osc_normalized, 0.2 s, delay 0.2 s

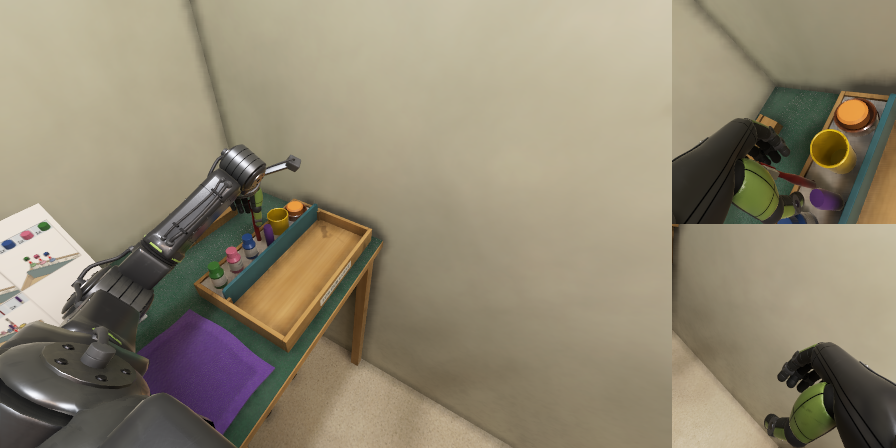R 386 -380 196, -1 -2 -100, 97 24 -1, 42, tips 15 18 124, 21 75 125, 4 75 125, -12 76 122, -28 78 109. L 487 504 125, -1 0 -100, -56 -83 0, 46, tips 15 -16 124, 21 -77 125, 4 -77 125, -12 -78 122, -28 -80 109. Base. Head 30 42. Camera 94 42 609, 64 37 -67, 50 -87 0

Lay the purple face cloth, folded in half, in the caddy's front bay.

[0.000, 0.000, 0.000, 0.000, 0.000, 0.000, 0.12, 0.000, 0.000, 0.000, 0.000, 0.000, 0.000, 0.000, 0.000, 0.000, 0.000, 0.000, 0.000, 0.000, 0.000, 0.000, -0.001, 0.002, 0.032, 0.000, 0.000, 0.000, 0.04, 0.000, 0.000, 0.000, 0.000, 0.000, 0.000, 0.000, 0.000, 0.000, 0.000, 0.000, 0.000, 0.000, 0.000, 0.000, 0.000, 0.000, 0.000, 0.000, 0.000]
